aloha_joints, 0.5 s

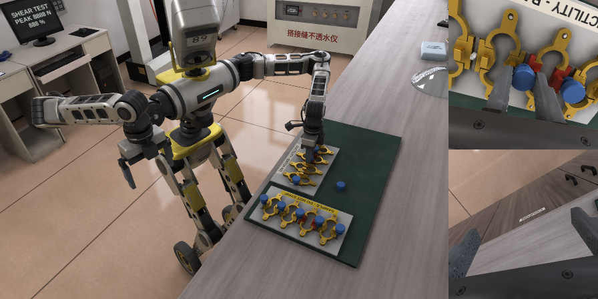R joints 13 115 13 117 -56 100 -150, 292 -362 297, 0 0 -100, 0 100 0, 110. L joints 87 53 -96 112 -94 84 -99, 406 209 60, 0 0 -100, -35 93 0, 26. Torso joints 359. Base. Camera 934 -608 881, -61 48 -63, 66 74 -8
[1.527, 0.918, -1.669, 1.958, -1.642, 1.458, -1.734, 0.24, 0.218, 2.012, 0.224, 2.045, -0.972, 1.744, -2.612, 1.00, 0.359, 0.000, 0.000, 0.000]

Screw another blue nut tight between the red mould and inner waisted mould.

[1.530, 0.917, -1.681, 1.958, -1.650, 1.446, -2.786, 0.00, 0.219, 2.007, 0.219, 2.050, -0.977, 1.741, -2.609, 1.00, 0.361, 0.000, 0.000, 0.000]
